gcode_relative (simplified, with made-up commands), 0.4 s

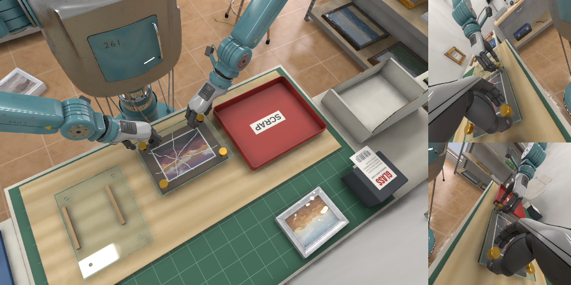R 400 -95 68, 0 0 -100, 30 95 0, 35, tips 15 22 124, 24 71 125, 7 72 125. L 399 95 68, 1 0 -100, -28 96 0, 34, tips 15 -22 124, 23 -71 126, 6 -71 125. Base. Camera 770 -130 768, -35 28 -89, 51 86 6

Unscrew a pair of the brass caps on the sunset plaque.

T1 G91 G1 X-1.0 Y0.2 Z-0.6 A-0.3 B0.1 C-19.2 S35.4
T2 G91 G1 X-0.5 Y-0.8 Z-0.1 A0.0 B-0.1 C-20.0 S34.7
